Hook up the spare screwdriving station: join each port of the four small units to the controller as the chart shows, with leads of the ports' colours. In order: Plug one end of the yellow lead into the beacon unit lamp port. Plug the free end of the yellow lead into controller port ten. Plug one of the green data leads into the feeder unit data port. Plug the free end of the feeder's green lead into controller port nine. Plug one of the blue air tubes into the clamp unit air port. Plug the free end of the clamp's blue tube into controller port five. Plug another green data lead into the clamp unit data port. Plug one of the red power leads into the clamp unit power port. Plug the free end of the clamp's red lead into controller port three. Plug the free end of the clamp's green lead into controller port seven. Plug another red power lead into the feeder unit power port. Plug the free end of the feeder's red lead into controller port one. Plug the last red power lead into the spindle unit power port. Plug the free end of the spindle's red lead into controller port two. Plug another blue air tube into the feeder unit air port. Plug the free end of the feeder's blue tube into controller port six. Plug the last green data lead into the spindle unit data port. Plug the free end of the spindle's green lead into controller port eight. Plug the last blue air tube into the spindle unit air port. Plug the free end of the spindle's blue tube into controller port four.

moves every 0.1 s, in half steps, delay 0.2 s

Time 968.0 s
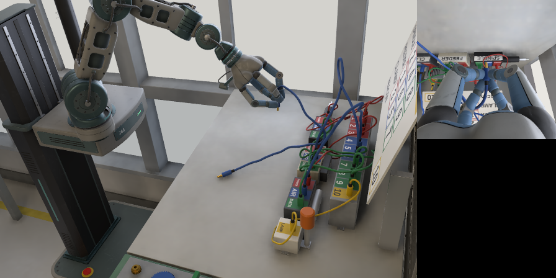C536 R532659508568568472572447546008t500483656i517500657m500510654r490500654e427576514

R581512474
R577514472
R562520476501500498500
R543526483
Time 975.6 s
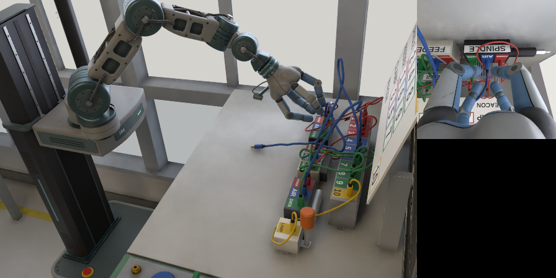C536 R552665500566570473573448545032t500473658i525500657m500525658r473500658e446587512

R463500489515502534500t500500501i502500501m500502501r500500501
R463498489515502534500
R463500489517504535500m500504501
R463500489516504536500
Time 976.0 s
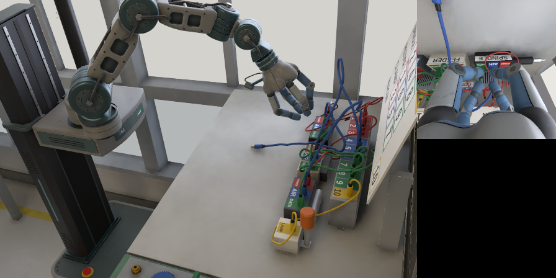C536 R544664499549585480584461538023t500478656i520500656m500520656r479500656e445584509

R464500487514504535500r499500500
R463500489515504534500
R462504487517504535500
R458516485515504534500
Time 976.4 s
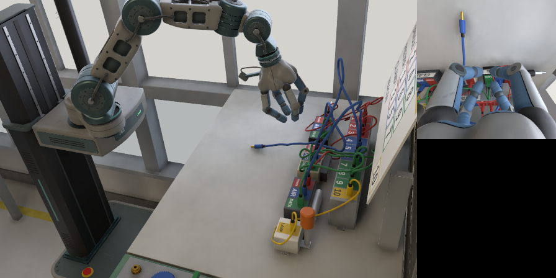C536 R535664497526596489592479533028t500476658i524500658m500523657r477500658e448585506

R454530485512504530500
R451550488510502520500
R453562487506500512500
R463558489
